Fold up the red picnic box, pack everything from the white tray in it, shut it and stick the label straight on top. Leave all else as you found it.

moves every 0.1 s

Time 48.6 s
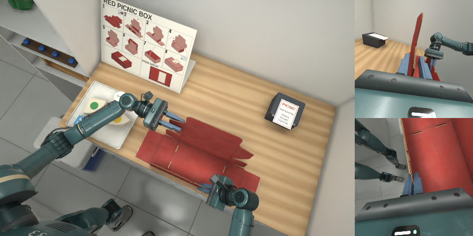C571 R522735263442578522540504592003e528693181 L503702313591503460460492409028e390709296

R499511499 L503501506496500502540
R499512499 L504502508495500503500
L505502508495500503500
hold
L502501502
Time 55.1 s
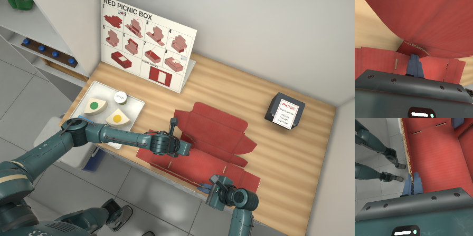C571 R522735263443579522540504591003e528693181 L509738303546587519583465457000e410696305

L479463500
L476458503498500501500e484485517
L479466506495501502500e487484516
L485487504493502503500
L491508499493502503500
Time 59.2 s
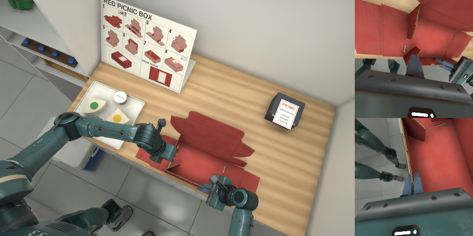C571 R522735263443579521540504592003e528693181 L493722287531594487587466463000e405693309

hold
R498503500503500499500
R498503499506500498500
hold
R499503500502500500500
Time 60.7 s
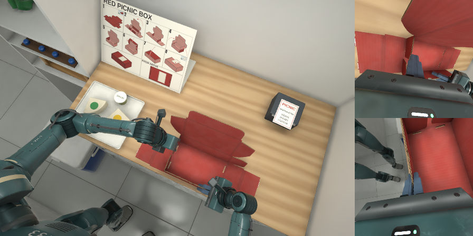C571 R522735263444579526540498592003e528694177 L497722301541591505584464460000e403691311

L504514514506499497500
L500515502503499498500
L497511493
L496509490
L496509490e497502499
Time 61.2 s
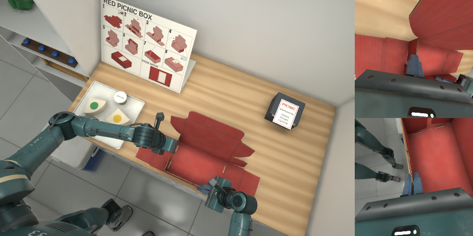C571 R522735263444579526540498592003e528694177 L496728300543590509584464459000e400694310

L497506494
hold
L500501501500500501500
L501500502
L501499502
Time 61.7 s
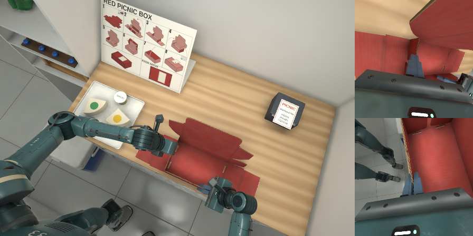C571 R522735263444579526540498592003e528694177 L495728300543590509584464459000e400694310

L501498502
L501497502
L501497502
L501497501
L501497501
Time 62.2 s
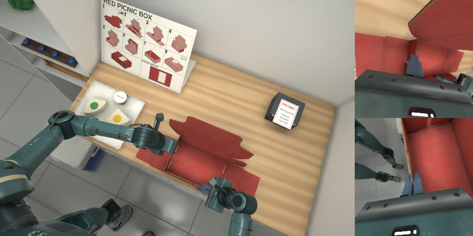C571 R522735263444579526540498592003e528694177 L496727300543590509584464459000e400693310

L501497501
L501497501
L499491500
L497485499
L497488499
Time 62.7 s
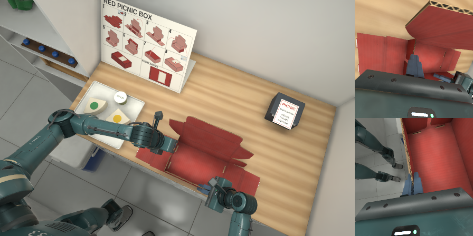C571 R522735263444579526540498592003e528694177 L495723300543590509584464459000e401692311

hold
hold
hold
L492503494500497493500
L482506487500494486500
L477507483500492483500
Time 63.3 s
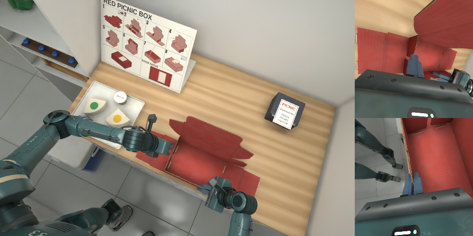C571 R522735263444579526540498592003e528694178 L491723297551585511582456463000e393694310

L478505484499492483500
L479505484499492483500
L478506484500492483500
L478506484500492484500e458510482
L478505484500492484500
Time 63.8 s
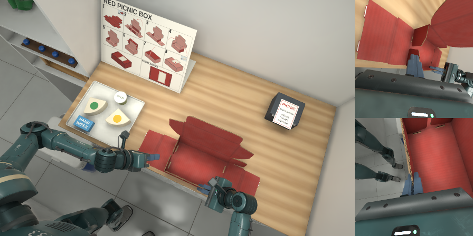C571 R522735263444579526540498592003e528694177 L479725288572566520569432474000e370702302

R500501500502500504500 L478505484500492483500
R501498500503500507500 L477505485500492483500
R501497499504500509500 L477504485500492483500
R501497499504500510500 L476505485500492483500
R502496499504500510500 L476506485500492483500e461502453
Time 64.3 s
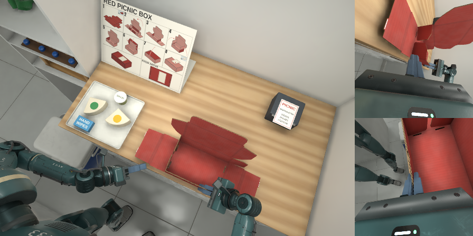C571 R522734263438574528540498592003e528694177 L468727280585544530550415483000e348706282

R502496499504501509500 L475509488500493484500
R501498500503501507500 L478522498500494487500
L483533508501496492500e482501451
L496527514e496507465
Re501499498 L509512517e508510485
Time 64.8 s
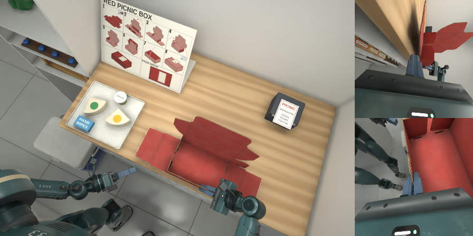C571 R523732262432567531540498592003e527695178 L457738278589525539532406487000e336706258

L516503519e514511498
L517501518e515510504
L516502518e515509512
R499501500501500501500 L517499517500500501500e515506523
R498504500499500497500 L517488512502502507500
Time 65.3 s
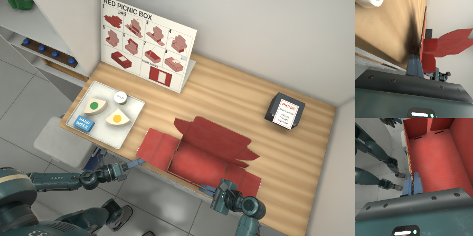C571 R523732262432567531540498591003e528694177 L466740288589524539532406486000e344711263

R497507501496500492500 L515477505504504513512
R496509501495499489500 L511477503505503517500
R496509500495498489500 L509482503506502518526
R497507499495497492500 L509486506506502516500
L509489509506501515523
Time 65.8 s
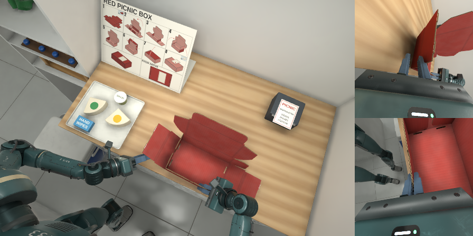C571 R522735263444578529543496590003e529694176 L472730291581545538556420476025e355707288

L510490511506500514500e529499520
L511490509506500514519
R498502499 L510491509507500515500
L510491509507500516519
R498502500500499501500 L513489509507499516500
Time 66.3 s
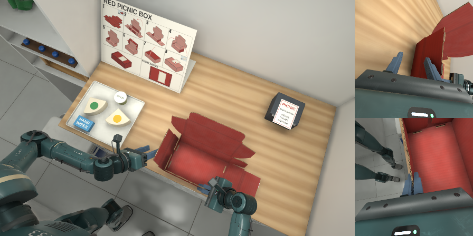C571 R522736263445579527541497591003e529693177 L476726296567559544573440468057e371707296

L516487507506499515519
L519485506506500514500
L520484505506500513500
L514489503504500509500
hold
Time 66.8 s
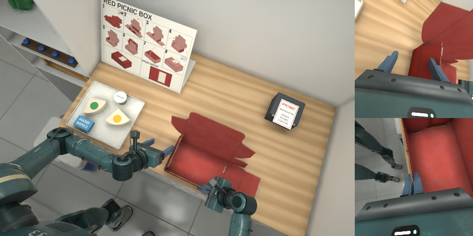C571 R522736263445579527541497591003e529693177 L485718300549570552587466463080e394706299

hold
hold
L512506496e509500498
L523512493e518502493
L524521492e517505490
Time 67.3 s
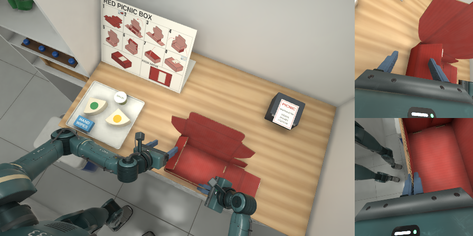C571 R522736263445579527541497591003e529693177 L488719299549570552587466463080e398707298

L519525493500500500490e510506490
L512522495
L508515497500500500481
L506510498
L505509498500500502484
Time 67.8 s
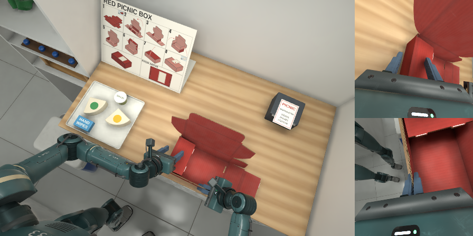C571 R522736263446579528541497591003e529693177 L497728296550569552586465463058e402709294

L503510498501500506500
L500512499503500510485
L498512500505500514500
L496511501506500517492
L495514501503500518500
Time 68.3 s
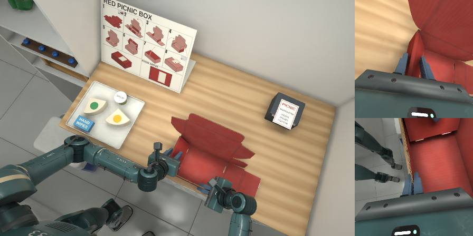C571 R522736263445579528541497591003e529693177 L498732295538573557591483461030e409708292

L494518499499500517497
L495521498494500517500
L495521497492500516471
L494514498493500510500
L495509499
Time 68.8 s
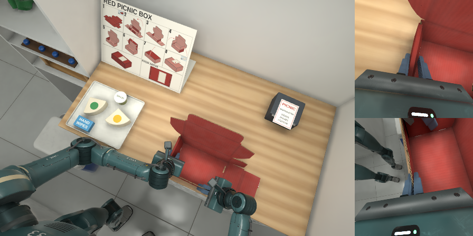C571 R521736263445579527541497591003e529693177 L496738295521584551592501461019e415707290

L495507500
L496505500e499499503
L497504500499499502500
hold
hold
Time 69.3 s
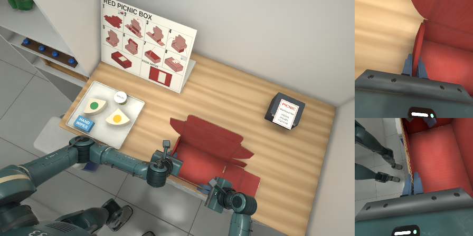C571 R522736263445579527540497591003e529693177 L495739295522584549592500460010e413707292

L498504499500499503500
hold
hold
hold
hold
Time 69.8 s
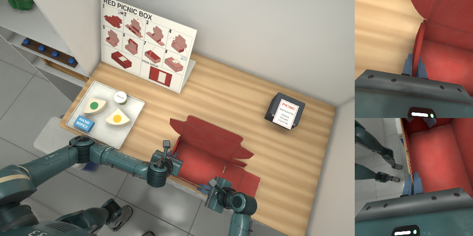C571 R522736263445579527540497591003e529693177 L495739295521584549592500460009e413707292

L499507501503499502500
L499510501505499502500
L500513502508499502500
L500516503509499503500
L500518503509499504500
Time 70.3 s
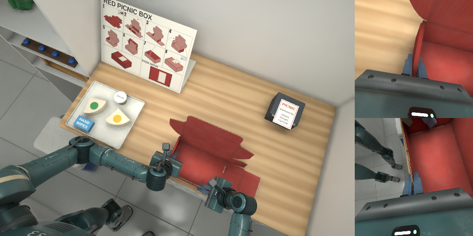C571 R522736263445579527540497591003e529693177 L495739295523580555591502459010e413707291

L500519503508499505500
L500518502506498505500
hold
hold
L500518502504498504516
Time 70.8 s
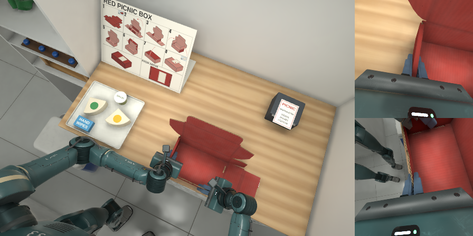C571 R522736263445579527540497591003e529693177 L495739296523578558591504459010e414707291

hold
L499517502505497504500
L500515502
hold
hold
R499501501 L501514502
